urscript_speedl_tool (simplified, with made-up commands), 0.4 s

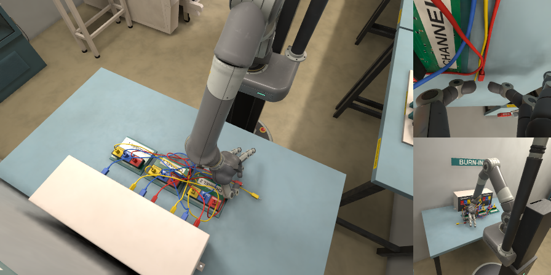R 132 811 263, 52 85 -8, 30 -9 95, 22, tips 0 -24 158, 30 125 157, 0 22 160, -30 125 157. Base. Camera 839, 1 87 49, 100 -1 0

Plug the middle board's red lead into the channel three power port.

speedl(in_tool([0.019, 0.010, 0.030, -0.02, -0.03, -0.05]), a=5)
rq_move(218)
set_thumb([0.000, 0.000, 0.000])
set_index([0.000, 0.000, 0.000])
set_middle([0.000, 0.000, 0.000])
set_ring([0.000, 0.000, 0.000])
set_base([0.000, 0.000, 0.000])
